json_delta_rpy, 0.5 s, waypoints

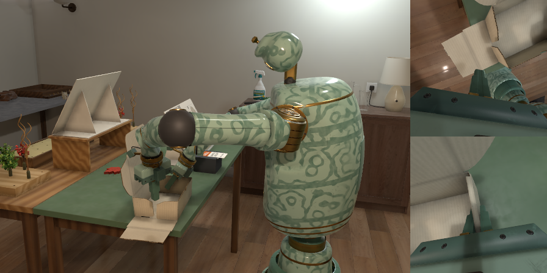R 554 -114 36, 54 5 -84, 10 -100 1, 9. L 479 202 128, 1 -17 -99, -52 -84 14, 0. Base. Camera 1 1325 646, 26 -93 -25, -96 -27 2

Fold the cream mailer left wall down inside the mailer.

{"right": {"position": {"x": -0.3, "y": -0.2, "z": -3.3}, "rotation": {"roll": -0.5, "pitch": 0.3, "yaw": -0.1}, "grip": 0.00}, "left": {"position": {"x": 4.6, "y": 61.1, "z": -11.3}, "rotation": {"roll": -5.0, "pitch": 4.6, "yaw": 35.9}}}
